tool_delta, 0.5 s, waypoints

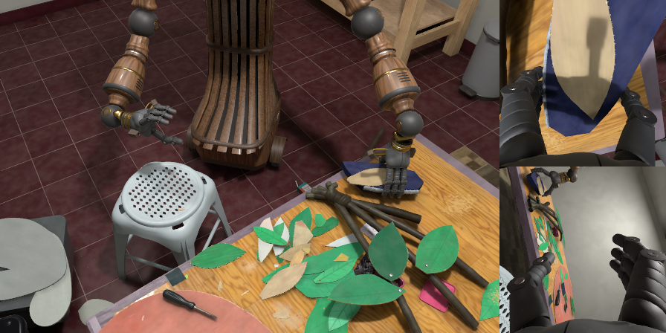R -234 928 1006, 90 -14 -40, -17 -98 -5, 90, tips 0 -54 145, 23 53 147, 0 53 147, -23 52 147. L 450 1098 959, -5 100 -1, -6 0 100, 114, tips 0 66 145, 23 -64 148, 0 -66 147, -23 -70 147. Camera 1149, 0 74 68, 100 0 0

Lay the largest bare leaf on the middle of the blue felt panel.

R500500500t500499501i500500500m500500500r500500500 L499500527499494500485t500490502i500505502m500502501r500506502
